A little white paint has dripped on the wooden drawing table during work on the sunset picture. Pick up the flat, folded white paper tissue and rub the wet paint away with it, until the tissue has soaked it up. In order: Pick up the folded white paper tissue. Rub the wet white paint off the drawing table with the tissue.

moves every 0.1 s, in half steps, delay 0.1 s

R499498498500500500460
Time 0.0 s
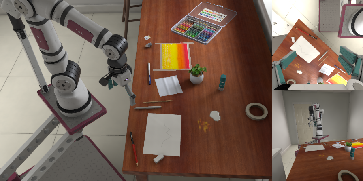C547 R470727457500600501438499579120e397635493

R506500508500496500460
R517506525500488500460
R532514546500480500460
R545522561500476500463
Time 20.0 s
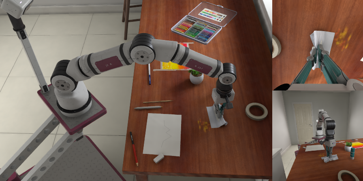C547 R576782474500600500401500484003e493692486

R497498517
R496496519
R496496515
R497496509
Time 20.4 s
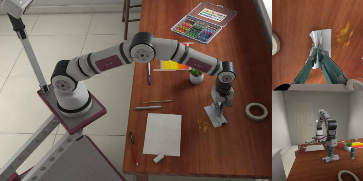C547 R576782478500600500401500484003e493691487

R498496501
R498496494
R501496487
R501496484
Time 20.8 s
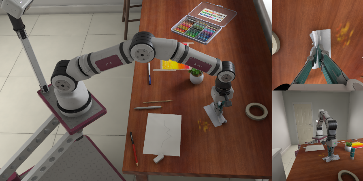C547 R575782477500600500401500484003e493691488

R501498487
R499496491
R499496496
hold
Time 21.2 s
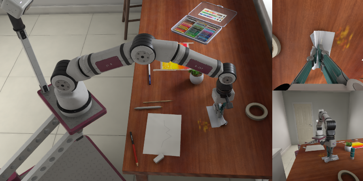C547 R576782475500600500401500484003e494692486

hold
hold
R497496502
R496496508
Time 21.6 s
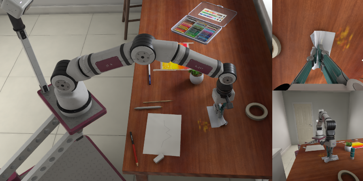C547 R576782475500600500401500484003e494692486

R496496512
R496496512
R497496509
R497496507
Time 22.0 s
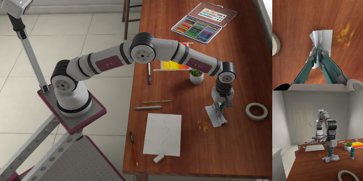C547 R576782477500600500401500484003e494692487

R498496501
R499496496
R499496491
R498498489
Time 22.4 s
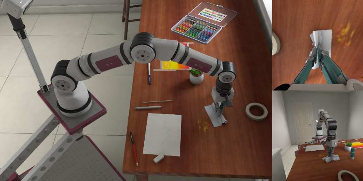C547 R576783477500600500401500484003e494692487

R499498491
R501496494
R500496500
R498496504
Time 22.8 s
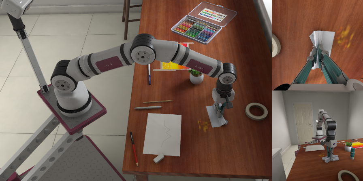C547 R576783476500600500401500484003e494692486

R496496508
R496496508
R497496507
R498496504
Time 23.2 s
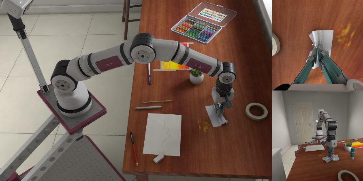C547 R576783477500600500401500484003e494692487

R498496501
R498496497
R498498494
R500498493
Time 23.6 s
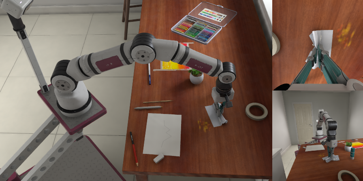C547 R576783477500600500401500484003e494692487

R501496494
R499496496
hold
R497496502
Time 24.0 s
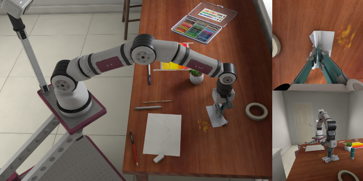C547 R577783476500600500401500484003e494693486

R497496507
R497496507
R497496507
hold
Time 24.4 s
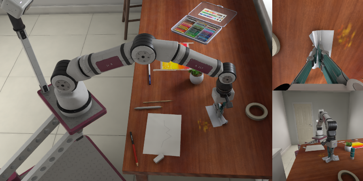C547 R576783477500600500401500484003e494693487

R498496501
hold
R498498494
R500498493
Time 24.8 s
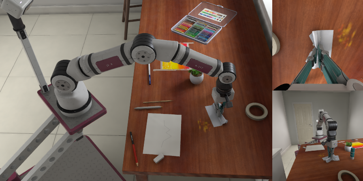C547 R576783477500600500401500484003e494693487

R500496493
hold
R497496499
hold
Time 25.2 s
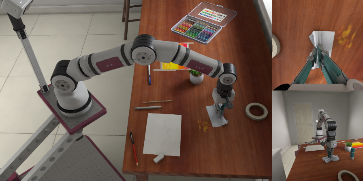C547 R577784476500600500401500484003e494693486

R496496505
R496496508
R497496507
R498496504
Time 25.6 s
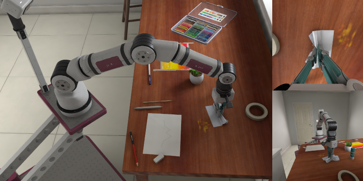C547 R576784477500600500401500484003e494693487

R498496501
R499496498
R498498494
R500498493
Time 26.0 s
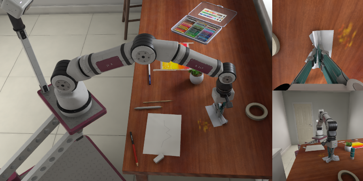C547 R577784477500600500401500484003e494693487

R500496493
R499496496
R497496499
R497496502
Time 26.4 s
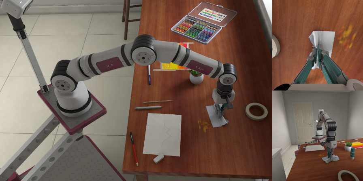C547 R577784476500600500401500484003e494694486

R497496507
R497496507
R497496507
R498496504
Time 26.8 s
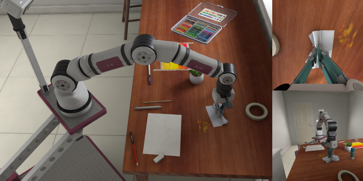C547 R577784477500600500401500484003e494694487

hold
R498496497
R498496494
R500496493
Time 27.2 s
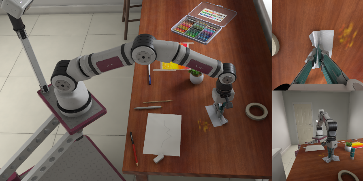C547 R577784477500600500401500484003e494693487

R498496494
R499496496
R499496498
R497498502
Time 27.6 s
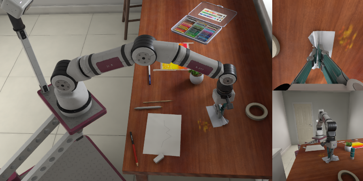C547 R577784476500600500401500484003e494694486

R496496505
R498496508
R497496507
R496496505
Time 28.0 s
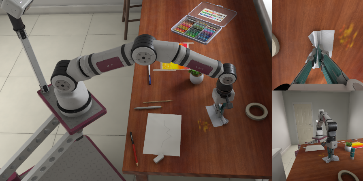C547 R577785477500600500401500484003e494694487

R498496501
R499496498
R498498494
R499496491
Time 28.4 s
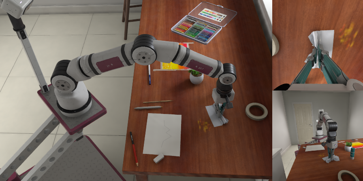C547 R577785477500600500401500484003e494694487

R500496493
R499496496
hold
hold
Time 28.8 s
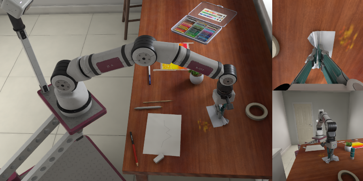C547 R577785476500600500401500484003e495694486

hold
hold
hold
hold
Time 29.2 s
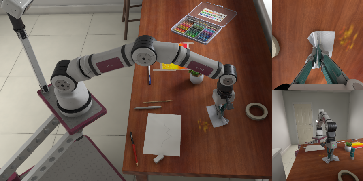C547 R577785476500600500401500484003e495695486

R498496497
hold
R497496499
hold
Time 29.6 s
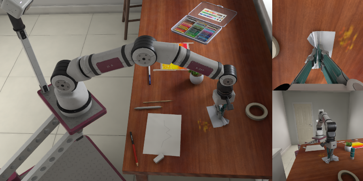C547 R577785476500600500401500484003e495695486

hold
hold
hold
hold
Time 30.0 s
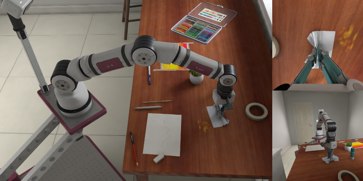C547 R577785476500600500401500484003e495694486

R497476499
R497458499
R493442505
R485442513
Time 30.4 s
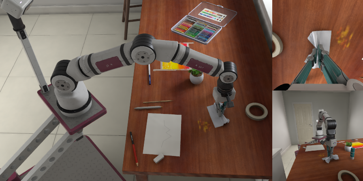C547 R577780476500600500401500484003e494693486

R471450525
R461466534
R461482534498502501500
R467488530
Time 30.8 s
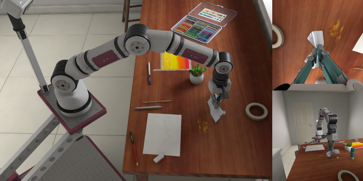C547 R571772481500600500401500484003e489683489

R481494515
hold
R497496499
hold
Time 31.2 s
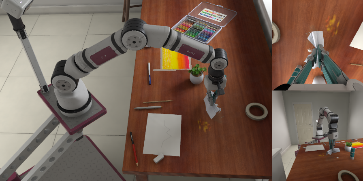C547 R568771484500600499401500485003e486678491

hold
hold
hold
hold
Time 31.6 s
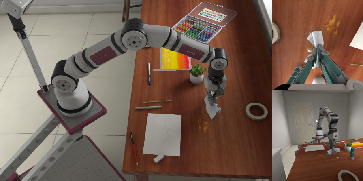C547 R568771484500600499401500485003e486678491

hold
R515506504
R530516508
R536522509
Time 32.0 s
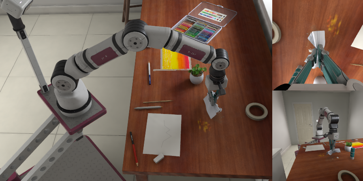C547 R570772485500600499401500485003e487679491

R532520505
R527520503
R519518504
R511510502
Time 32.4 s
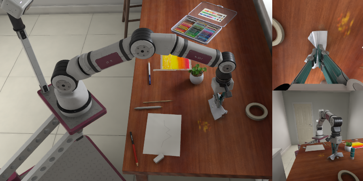C547 R577778486499600499401499485003e493690492

R506504498
R502498496
R501498494
R501498497
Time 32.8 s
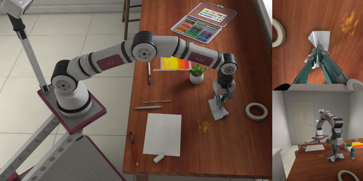C547 R579779486500600499401500485003e495693492

R500500500
R498498508
R497498514
R497498514
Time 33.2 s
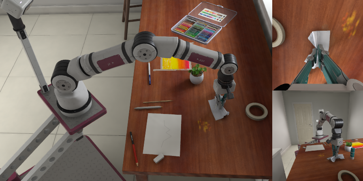C547 R579780487500600499401500485003e495694492

R498498508
R500498500
R501498494
R502500489
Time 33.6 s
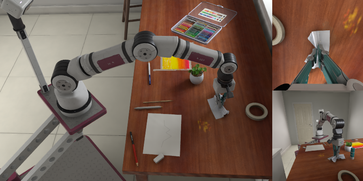C547 R579781488500600499401500485003e495694493

R503500486
R501500487
R502498492
R500498500
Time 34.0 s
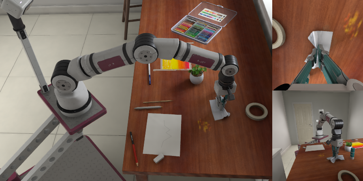C547 R580781485500600499401500485003e496696491

R497498507
R496498512
R496498512
R498500511
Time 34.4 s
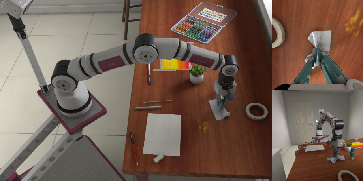C547 R580782487500600499401500485003e496696492

hold
R500498500
R501498494
R500500493
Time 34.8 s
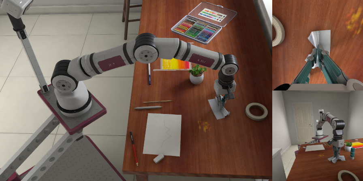C547 R580782488500600499401500485003e496696492

R499498491
R500498493
hold
R500500500
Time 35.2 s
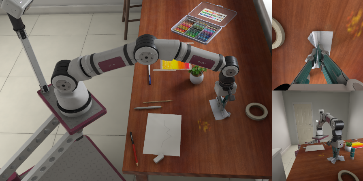C547 R581783486500600499401500485003e496698491

R499498503
R497498507
R496498508
R497498507
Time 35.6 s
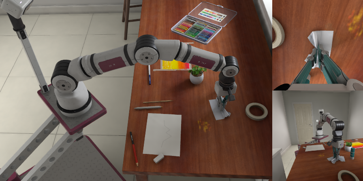C547 R581784487500600499401500485003e497698492

hold
hold
R499498498
R499498496
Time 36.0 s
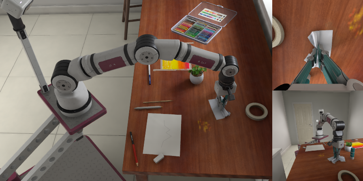C547 R581784487500600499401500485003e497698492

R500498493
R500496493
hold
R497496499
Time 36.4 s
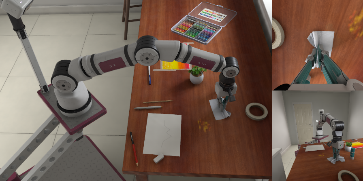C547 R581784486500600499401500485003e497699491

R497498502
R496498505
R497498507
R497496507
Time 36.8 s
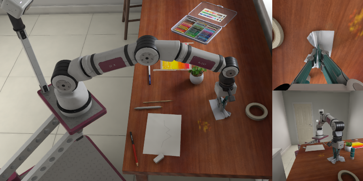C547 R581785487500600499401500485003e497699492

R499496506
R498496501
R498498497
R498498494
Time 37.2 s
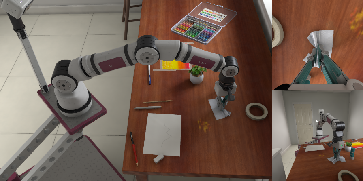C547 R581785487500600499401500485003e497699492

R500498493
R500496493
R499496496
hold
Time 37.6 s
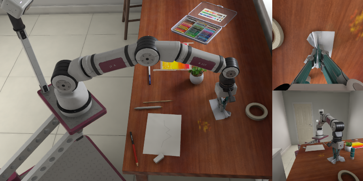C547 R581785486500600499401500485003e497699491

R497498502
hold
hold
hold
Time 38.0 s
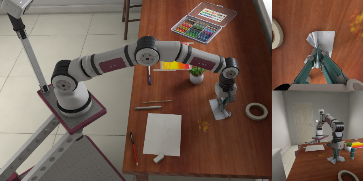C547 R581786486500600499401500485003e497699491

hold
hold
hold
hold
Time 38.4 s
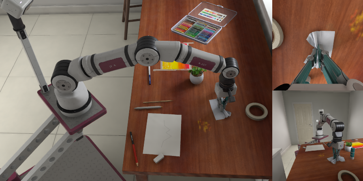C547 R581786486500600499401500485003e497699491

hold
R500496500
hold
R499498503
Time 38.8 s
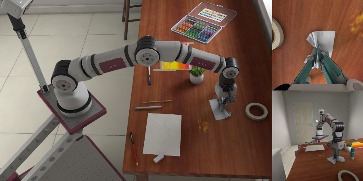C547 R582786486500600499401500485003e497700491

R500498510
R500500514
R499500513
R498500508
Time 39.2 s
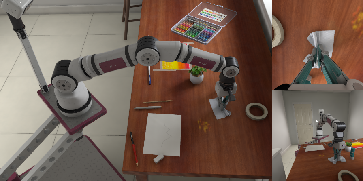C547 R582786488500600499401500485003e497700492

R499500503
R503498493
R503498483
R504500478
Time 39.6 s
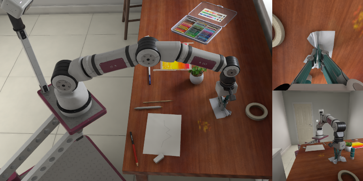C547 R583786488500600499401500484003e498701493

R504498481
R504498488
R500498500
R498498511
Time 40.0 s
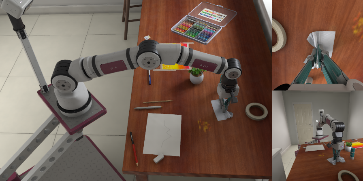C547 R584786485500600500401500484003e498704491

R498498521
R497498527
R493498525
R492498513
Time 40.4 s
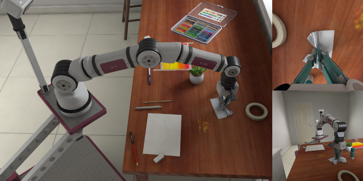C547 R583786489500600499401500485003e498703493

R492498498
R493498486
R494498473
R496498469
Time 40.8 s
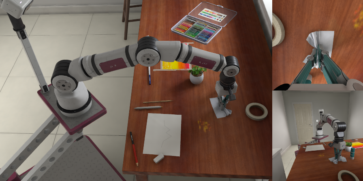C547 R582786488500600499401500484003e498701493

R494498473
R493498486
R492498498500500500500
R489498512
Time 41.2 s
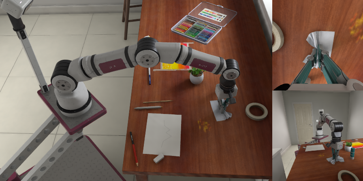C547 R582786484500600500401500484003e497700490

R485498525
R484498530
R485498525
R490498517
